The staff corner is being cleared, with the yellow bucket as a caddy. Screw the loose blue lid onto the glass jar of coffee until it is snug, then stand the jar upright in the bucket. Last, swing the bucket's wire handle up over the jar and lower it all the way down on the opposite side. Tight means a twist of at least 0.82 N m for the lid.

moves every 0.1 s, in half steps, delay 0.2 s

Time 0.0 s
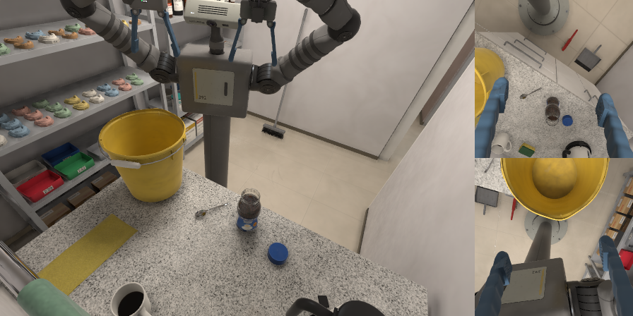C541 R436566453500600500401500510124e368538485 L515566446500600500600500490124e588538466

hold
L501506494500496500500
L504514482500490500497
L511532461502476500500
L519552437502462502495
L524572411502446502500
L531588390501434504497
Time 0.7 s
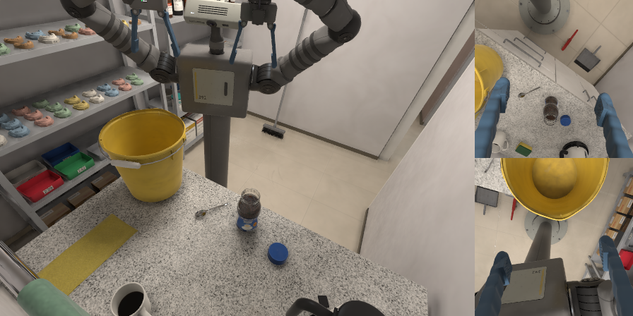C541 R436566453500600500401500510124e368538485 L516569443500600501600500497118e589540463

L532598378501426504500
L535604373501422504497
L536606371501422504500
L536606371501422504497
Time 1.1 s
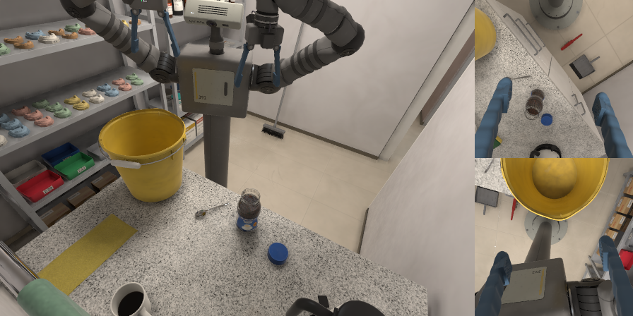C541 R436566453500600500401500510124e368538485 L520582427497600501595502532112e593550456

L536608369501422504500
L536608369502422502497
L536606369502422502500
L536606369502420502497
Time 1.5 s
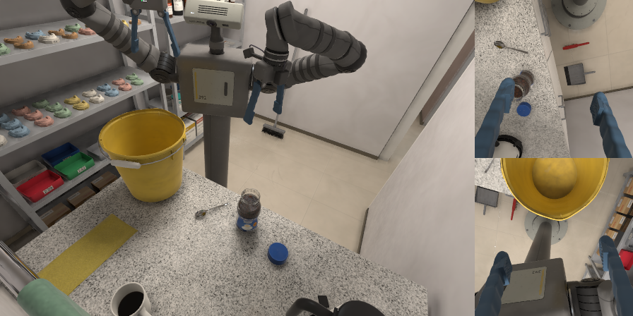C541 R436566453500600500401500510124e368538485 L526599406495600501573503568106e595561449

L536606369499420504500
L536606369499420504497
L536606369499422504500
L534606368499422504497
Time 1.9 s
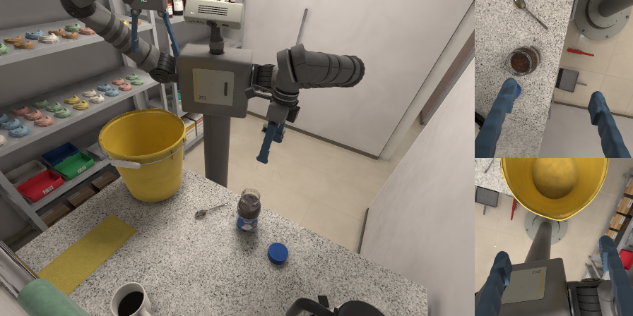C541 R436566453500600500401500510124e368538485 L531616386493600500538502593100e594571441

L534606368500422502500
L534606368500420502497
L533608372500422502500
L531610382499426504500
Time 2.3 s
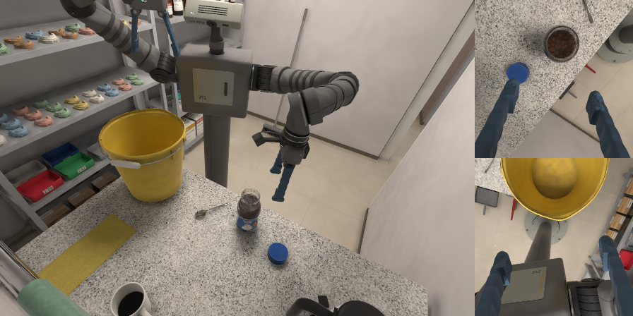C541 R436566453500600500401500510124e368538485 L537632365492600498496501600094e588581433

L527610401499434504500
L519606424500444502500
L512592449498458502500
L504572472498472502500
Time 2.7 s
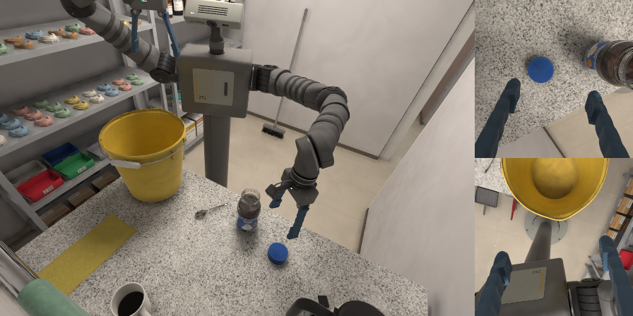C541 R436566453500600500401500510124e368538485 L542650348491600496457499590094e579591426

L499546487
L499524496
L498510498498498500500
hold
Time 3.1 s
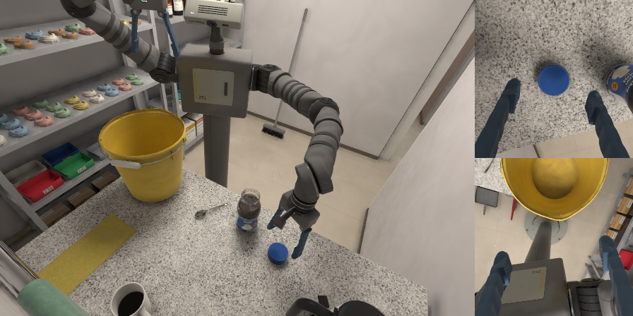C541 R436566453500600500401500510124e368538485 L543661343491599495444499583094e578597425

hold
hold
L500508500
L500520502
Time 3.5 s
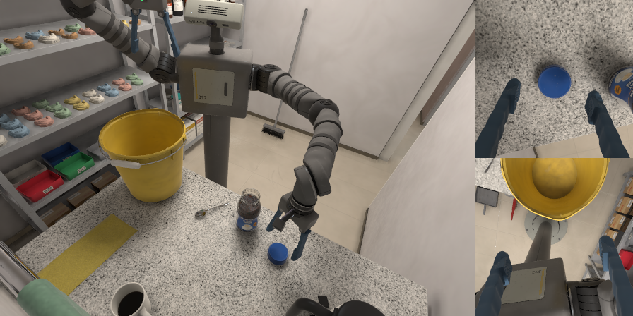C541 R436566453500600500401500510124e368538485 L543662343491599494443500582094e578597425

L498540502
L497558503
L498572502
L498576502
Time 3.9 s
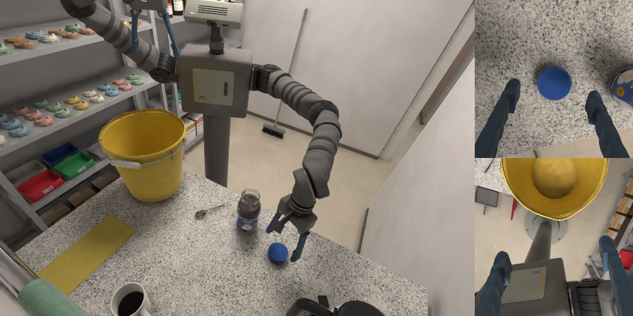C541 R436566453500600500401500510124e368538485 L542667343491599494443500582094e578600425

L498570500
L498558500
L498542500
L500528500
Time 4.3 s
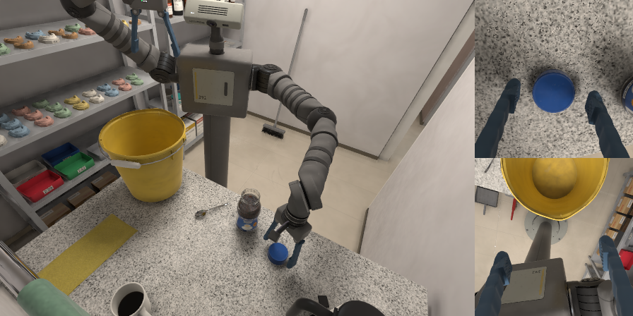C541 R436566453500600500401500510124e368538485 L542678343491599494443500582094e578606425

hold
hold
hold
L500500500500500500461
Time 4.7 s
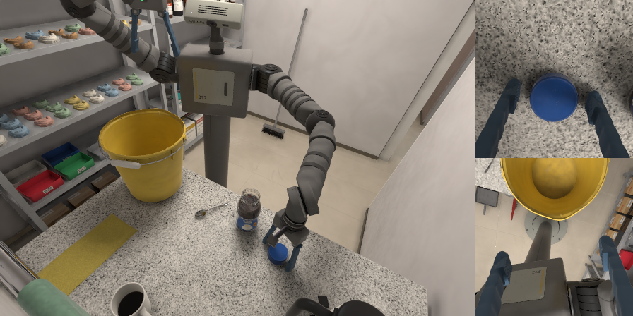C541 R436566453500600500401500510124e368538485 L542681343491599494443500582094e578607425

hold
hold
hold
hold
hold
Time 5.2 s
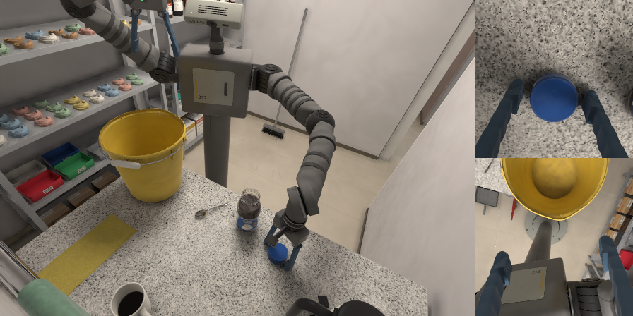C541 R436566453500600500401500510124e368538485 L542681343491599494443500582065e578607425

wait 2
L500490500
L500476502
L496454507
L494432515
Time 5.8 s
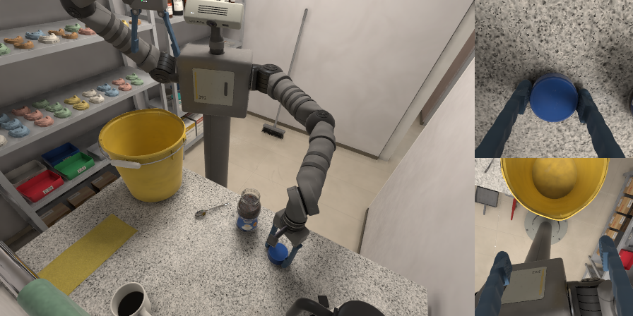C541 R436566453500600500401500510124e368538485 L542680343491599494443500582064e578607425

L488408524500502500500
L484392533
L478382542502504500500
L474380550
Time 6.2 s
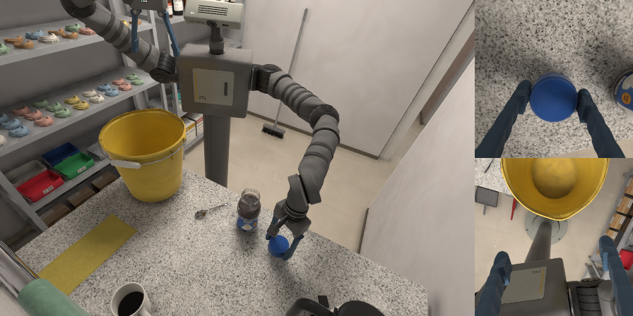C541 R436566453500600500401500510124e368538485 L541668346491599493444501583064e581600426

L471380553
L471384555502502500500
L472394551502502500500
L477406546
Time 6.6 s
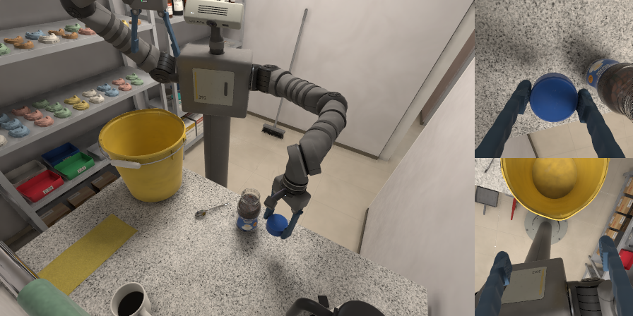C541 R436566453500600500401500510124e368538485 L536649354491599494445500583064e585590429

L482428535502502500500
L486450524
L493472513
hold
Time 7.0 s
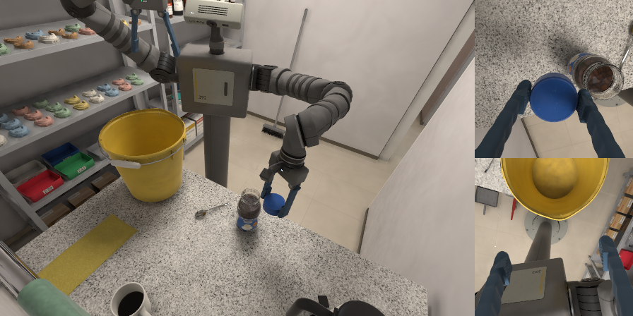C541 R436566453500600500401500510124e368538485 L533636360491599494446500584064e586583432

hold
hold
hold
L486506509503500505500
L471512520508500512500
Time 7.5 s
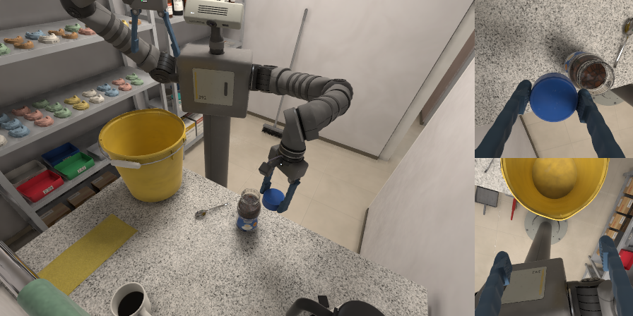C541 R436566453500600500401500510124e368538485 L533634361491599495446499584064e586582432

L460518530512500517500
L456520533515500522500
L456520533515500522500
L456520531515500522500
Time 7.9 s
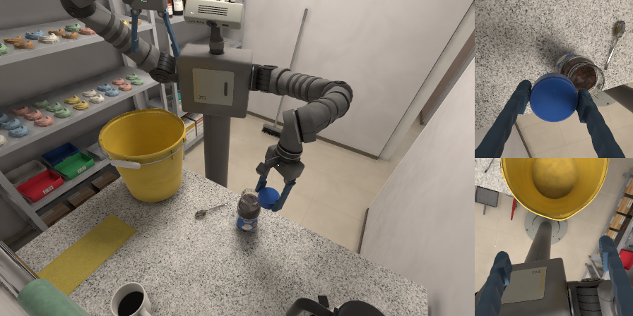C541 R436566453500600500401500510124e368538485 L528637365484599500446492584064e587585432

L463518528
L470514522
L473510518
L476506515
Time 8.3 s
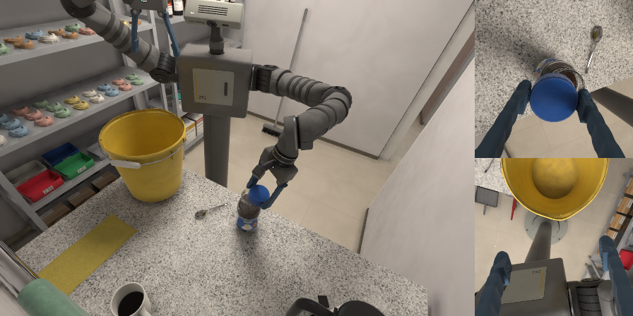C541 R436566453500600500401500510124e368538485 L522640369475597506447481583064e588589431

L478504515
L480502514
L487502511
L492504506498500498500e498508498
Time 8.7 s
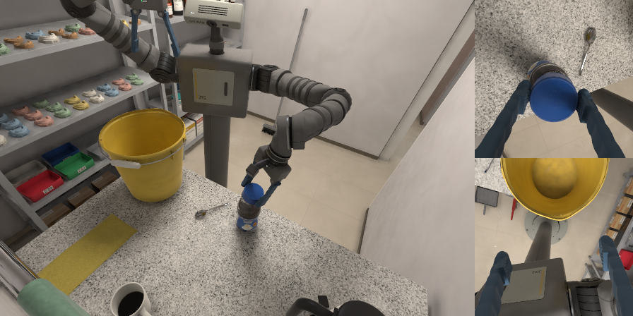C541 R436566453500600500401500510124e368538485 L518640372475597506447481583064e588590431

L495508503494500492500
L498512500489500485500
L500516500485502478500
L500518500483500476500
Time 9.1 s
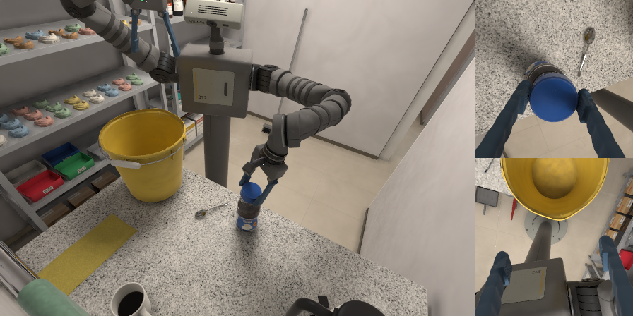C541 R436566453500600500401500510124e368538485 L517641372478597504447485583064e587590431

L502520498486500478500
L502520498489500485500
L502516498
hold
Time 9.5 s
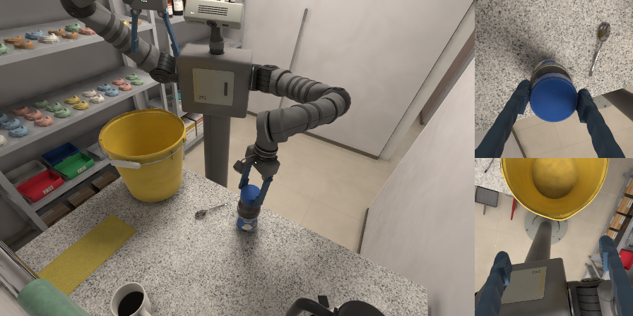C541 R436566453500600500401500510124e368538485 L517644372490599496446498584064e586588430

L500506498
hold
hold
L500502500500500500532
hold
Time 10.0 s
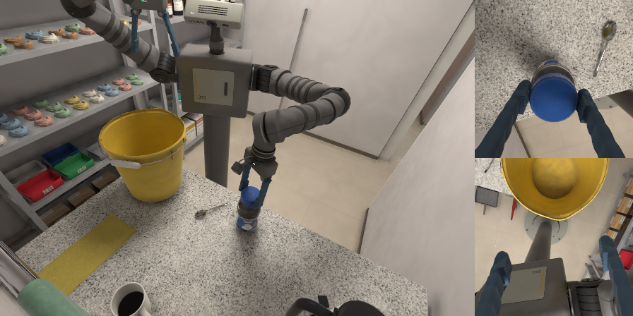C541 R436566453500600500401500510124e368538485 L518645372491599495446500584064e586589430

hold
hold
hold
hold
L500500500
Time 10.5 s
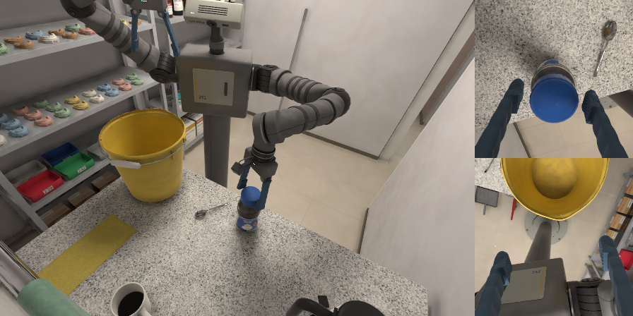C541 R436566453500600500401500510124e368538485 L518646372491599494446500584096e586589430

L500504500497500503500
L498508498493500511508
L497518497487500522500
L497526497480500532514
L495534497472500543500
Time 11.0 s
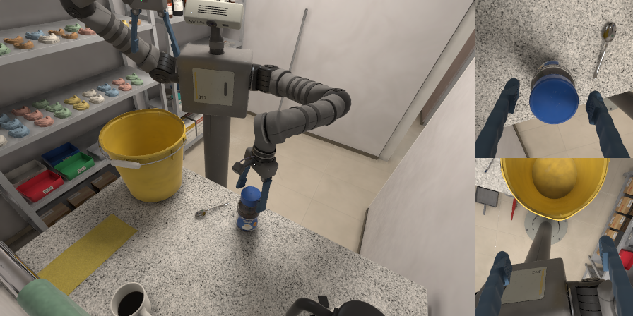C541 R436566453500600500401500510124e368538485 L517647372487599492446500584096e589591432

L495538497468500550500
L495540495465500554500
L495540495464500557500
L495538497462500557500
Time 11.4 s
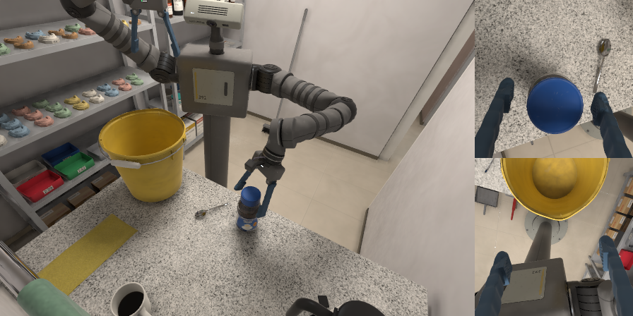C541 R436566453500600500401500510124e368538485 L516653371464590477446500584110e603604441

L495538497462500559500
L494538499462500559500
L495538497464500559500
L494536499464500559500
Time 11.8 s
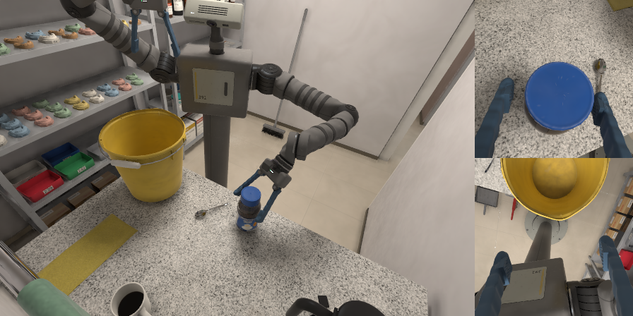C541 R436566453500600500401500510124e368538485 L515659371439569461447500585110e614617455

L497534497464500557500
L499534496465498554500
L504532493467496546500
L504526493475496537500
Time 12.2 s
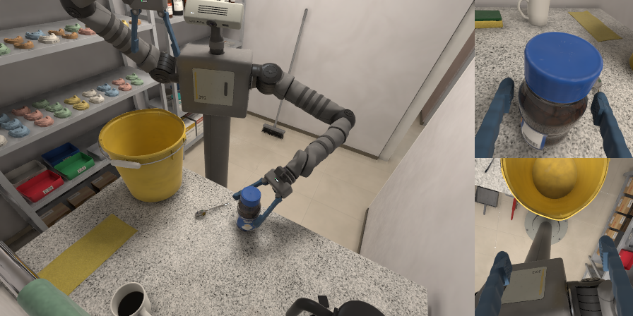C541 R436566453500600500401500510124e368538485 L514664371421539452448499585110e618629466

L505520495482496527460
L504510499490498516460
L502506498494498509460
hold
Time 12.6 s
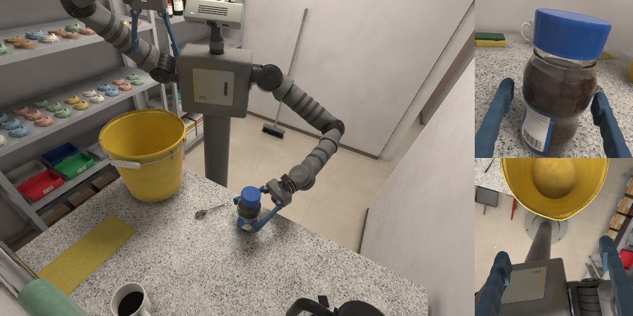C541 R436566453500600500401500510124e368538485 L515668370417519447446500584110e615645473

hold
L500500500500500500460
L500500500500500500482
hold
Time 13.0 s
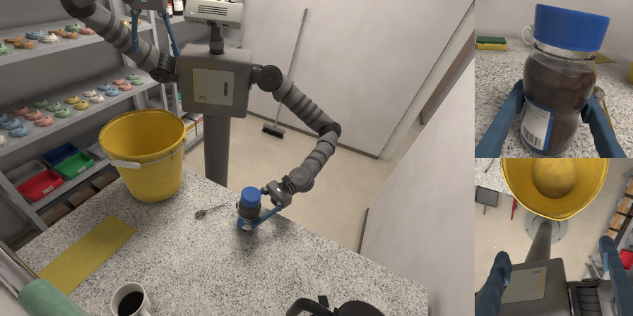C541 R436566453500600500401500510124e368538485 L515668370417517447446500584073e614647474

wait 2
R508504494 L497490505500502500500
R516510483500498500494 L492478508500504500500
R535520465500496500500 L479458520500508500500
R551530446500494500488 L467438529500510500500
R570540426500492500500 L450422546500516500500
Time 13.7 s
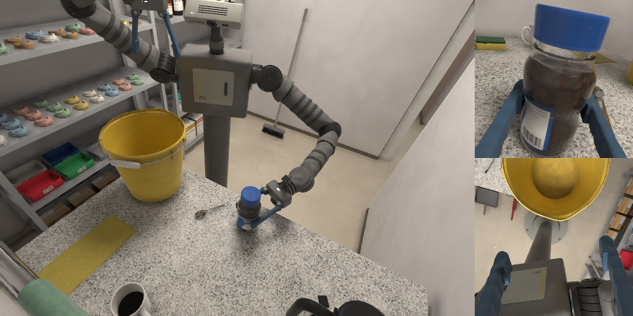C541 R437567452500600500400500510123e370538483 L514667371417517448447500585073e615646473

R586548411500490500494 L438416558500520500500
R594552403500490500500 L427418569500526500500
R597556399500490500494 L419422576498528500500
R597556397498490500500 L416424579500528500500
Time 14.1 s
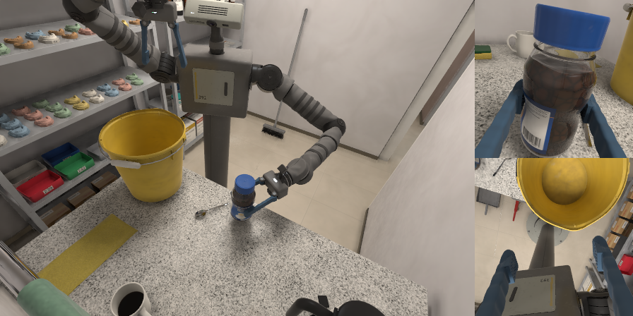C541 R448573441500600500400500505106e380539471 L506655378413517455454500589073e617638470

R597556397498488498494 L416426581500528500500
R599556398498488498500 L416426581500528500500e489470460
R597556397498488498494 L418428580500530500500e484474455
R591552406498490500500 L421432574500528500500
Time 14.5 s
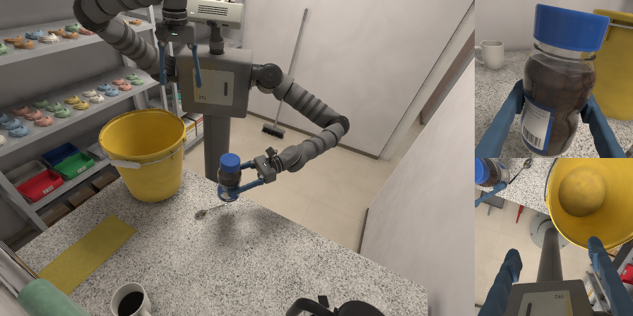C541 R463581425499600501400499500094e395542458 L493644390407518468468500595073e616634465

R581546416498492500500 L430438566500524500500
R562534436496494499500 L445452553500518500500
R541524456 L462466539500514502500
R522512474 L479480522
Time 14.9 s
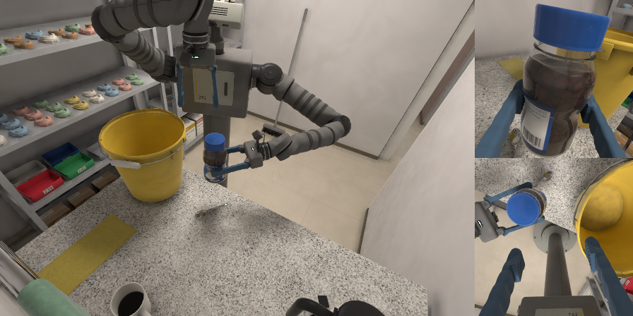C541 R477589410499600501400499494088e410547450 L481634401403518482482500598073e613630458

R509506488498498500500 L490488510
L497494503
hold
hold
